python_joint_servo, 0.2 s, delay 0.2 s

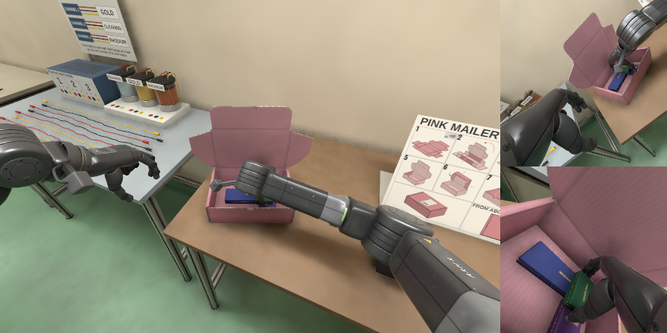R joints 59 13 -72 89 16 -94 60, 535 -41 41, 6 -26 -96, 100 -1 7, 70, tips 13 -3 125, 24 82 126, 6 82 126, -10 43 56, -22 42 51. L joints 38 68 -23 126 72 -70 16, 421 257 202, 12 -7 -99, -85 50 -14, 59, tips 15 -10 125, 24 -84 126, 6 -83 125, -10 -40 66, -21 -39 60. Torso joints 337. Base. Head 0 42. Camera 82 2 575, 73 0 -68, 0 -100 0
right.servo_j([1.035, 0.234, -1.259, 1.559, 0.277, -1.633, 1.048])
right.gripper.move(0.070)
right.move_thumb(0.013, -0.003, 0.125)
right.move_index(0.024, 0.082, 0.126)
right.move_middle(0.006, 0.082, 0.126)
right.move_ring(-0.010, 0.043, 0.056)
right.move_little(-0.022, 0.042, 0.051)
left.servo_j([0.657, 1.181, -0.400, 2.207, 1.258, -1.215, 0.279])
left.gripper.move(0.059)
left.move_thumb(0.015, -0.010, 0.125)
left.move_index(0.024, -0.084, 0.126)
left.move_middle(0.006, -0.083, 0.125)
left.move_ring(-0.010, -0.040, 0.066)
left.move_little(-0.021, -0.039, 0.060)
torso.move(0.337)
base.move(0.000, 0.000, 0.000)
head.move(-0.001, 0.734)

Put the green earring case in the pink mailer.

right.servo_j([1.051, 0.236, -1.246, 1.582, 0.289, -1.661, 1.039])
right.gripper.move(0.076)
right.move_thumb(0.014, -0.006, 0.125)
right.move_index(0.024, 0.085, 0.126)
right.move_middle(0.006, 0.085, 0.126)
right.move_ring(-0.010, 0.042, 0.056)
right.move_little(-0.021, 0.041, 0.051)
left.move_thumb(0.015, -0.009, 0.125)
left.move_index(0.024, -0.083, 0.125)
left.move_ring(-0.010, -0.041, 0.066)
left.move_little(-0.021, -0.039, 0.059)
